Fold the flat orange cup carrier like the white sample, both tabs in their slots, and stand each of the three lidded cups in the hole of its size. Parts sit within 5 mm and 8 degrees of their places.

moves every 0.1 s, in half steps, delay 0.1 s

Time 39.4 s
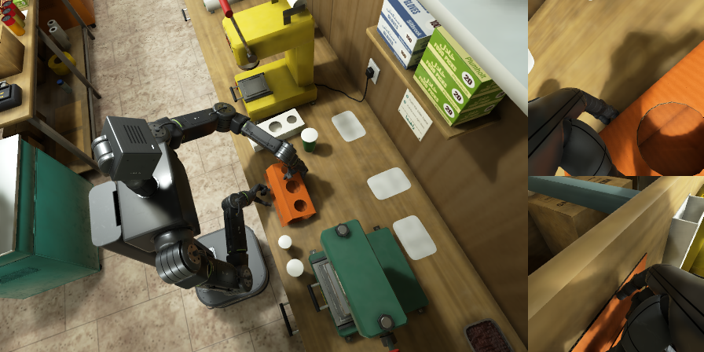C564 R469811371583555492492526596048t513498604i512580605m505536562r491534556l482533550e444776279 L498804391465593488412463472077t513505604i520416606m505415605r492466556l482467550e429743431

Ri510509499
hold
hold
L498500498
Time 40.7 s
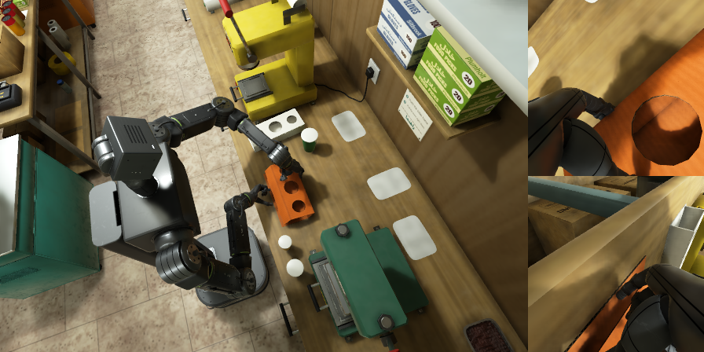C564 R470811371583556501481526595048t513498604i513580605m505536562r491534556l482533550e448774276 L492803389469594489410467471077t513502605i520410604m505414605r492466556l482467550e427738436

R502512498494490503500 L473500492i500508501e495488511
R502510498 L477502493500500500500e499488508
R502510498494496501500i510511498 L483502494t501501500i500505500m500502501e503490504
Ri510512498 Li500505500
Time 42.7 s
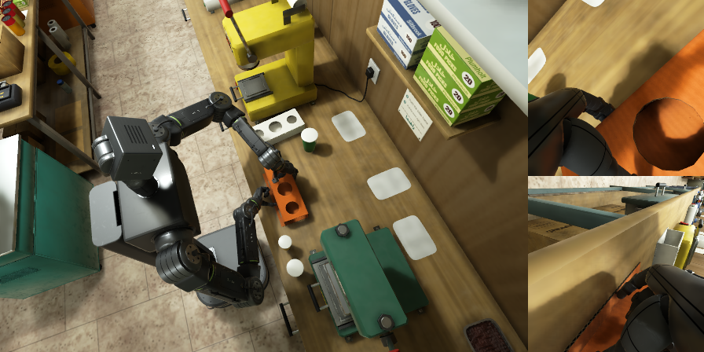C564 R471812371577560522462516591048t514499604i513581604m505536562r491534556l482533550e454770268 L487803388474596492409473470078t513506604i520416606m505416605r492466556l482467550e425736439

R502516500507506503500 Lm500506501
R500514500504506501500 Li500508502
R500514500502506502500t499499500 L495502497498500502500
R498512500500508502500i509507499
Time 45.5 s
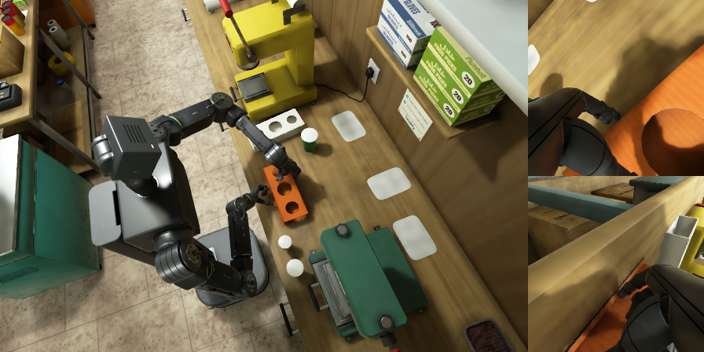C564 R469811372582557505477525594049t513498604i512582604m505536562r491534556l482533550e448775275 L490802389468594489411466471077t513506605i520418607m506415605r492466556l482467550e428735437

Ri507493502 Li500498499
R505510493494502499500
Ri507492502
Ri507492501
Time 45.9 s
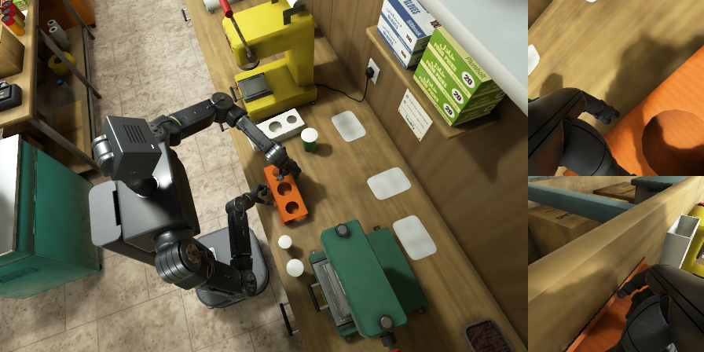C564 R469811372582557505477526594049t513498604i512582605m505536562r491534556l482533550e448775275 L490802389468594489411466471077t513507604i520418606m506415605r492466556l482467550e428735437

Ri507491501
L502500498
R501510494i507495501
hold
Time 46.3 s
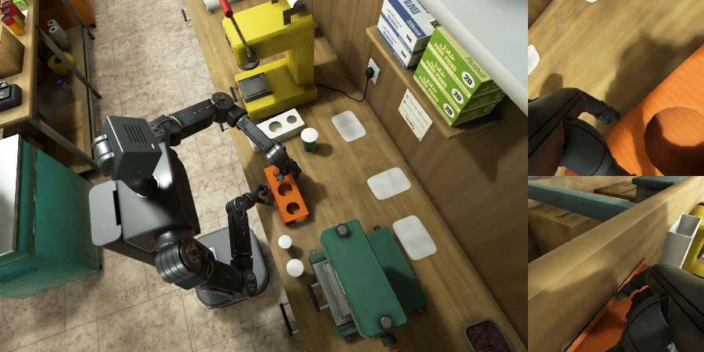C564 R470811372583556504477526594046t513498604i513577605m505536562r491534556l482533550e448775275 L491802389468594489411466471077t513507604i520419607m506415605r492466556l482467550e428735437

Ri507498501
hold
Ri507499501
Ri507500501 Lt500502500i500494499m500498500
R501506494i507501501 L500496502500498498500t500504499i500492498m500496500
R501498494 L501492508497492494500
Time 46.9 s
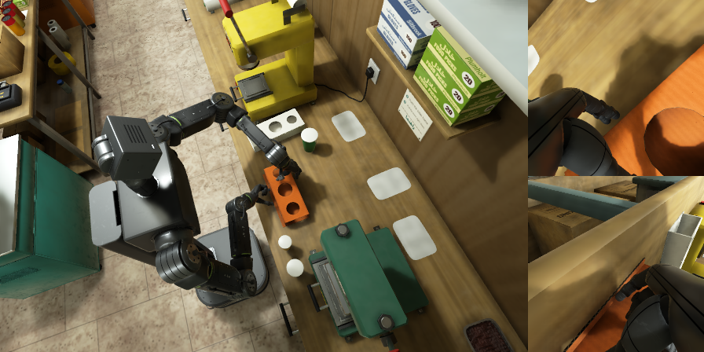C564 R470811371583556504478526594047t513498604i513578605m505536562r491534556l482533550e448775275 L491802389468594489411466471080t513508604i520414605m506413606r492466556l482467550e428735437

R499490496i507502501 L501486520496484486500
R495482497t500499500i506502501 L501482534493476481500
R491480493498502502500t500493500i506508499 L498478545490470475500e453492537
R488482490505504505500i503510498 L497478551488468471500
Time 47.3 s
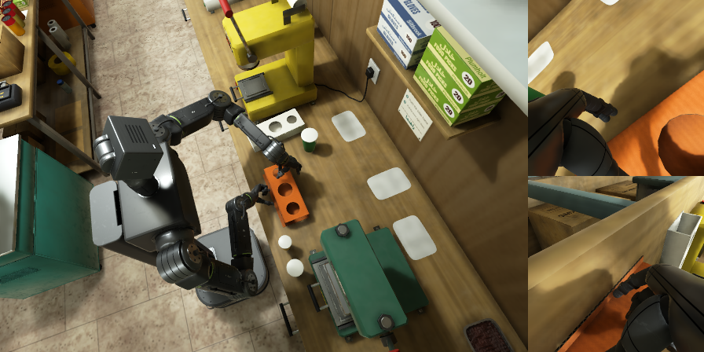C564 R470809371582557503478528594050t513496604i519581606m505536562r491534556l482533550e448775275 L492799394479596482412473461080t513510603i520412605m506411605r492466556l482467550e423735441

R489484479514510510500i496507498 L495480551488466469500
R489484467522516513500i494502499 L495484551488464469500
R490484459529522516500i493500500 L495488551488464469500
R492484455533524520500 L495488551488464469500
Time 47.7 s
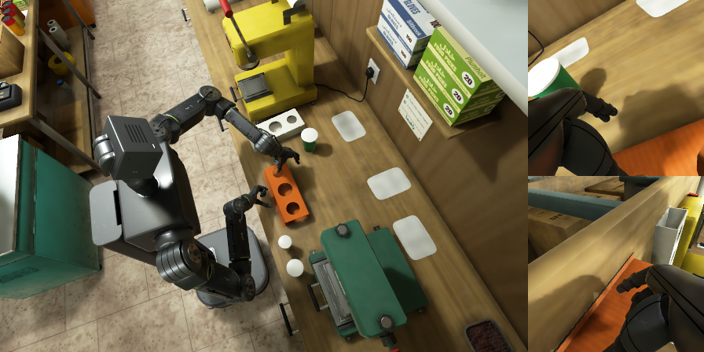C564 R468806367578562503484516597059t513491604i515588604m505536562r491534556l482533550e445775269 L492796403501596473418485445080t513511603i520412605m506411605r492466556l482467550e413734447

R495482454535524521500 L495488549488464469500
R498482456535524521500 L495488549488464469500
R500484456535526521500 L497490549488464469500
R500486456535526521500 L497490549490464469500
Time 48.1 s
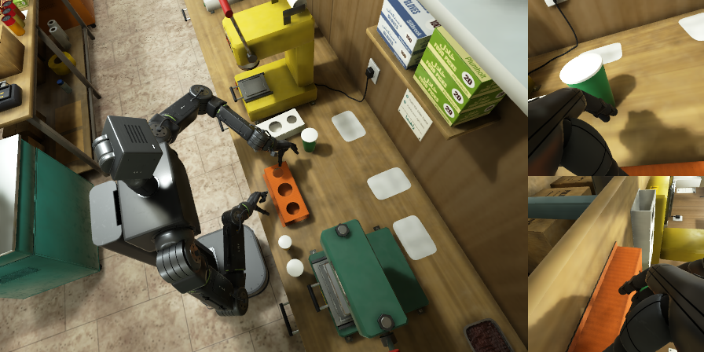C564 R467804359570571506497494600059t513491604i513588604m505536562r491534556l482533550e440774259 L492794411524592468429494429080t513511603i520412605m506411605r492466556l482467550e403736450

R502486457535526521500 L499490549488464469500
R502486457535524519500e466484448 L501490548488464469500e466508503
R504486457535524519500 L505490548488464469500e472510500
R504484457535524519500 L507490548490464469500e477512497
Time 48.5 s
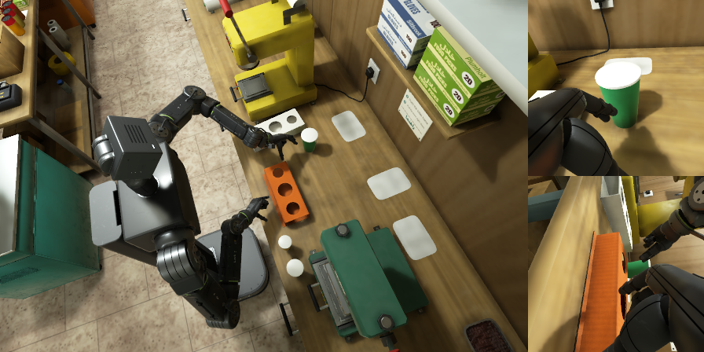C564 R467801353562578512514474596059t513491604i513588604m505536562r491534556l482533550e433772250 L493792420546583469445499416080t513511603i520412605m506411605r492466556l482467550e397737450

R504486457535526521500 L513488549490464469500e483516494
R504486457535526521500 L518488552490464469500e489520492
R506488457535526521500 L525488551488464469500e498522488
R506488459535526521500 L532488552488466471500
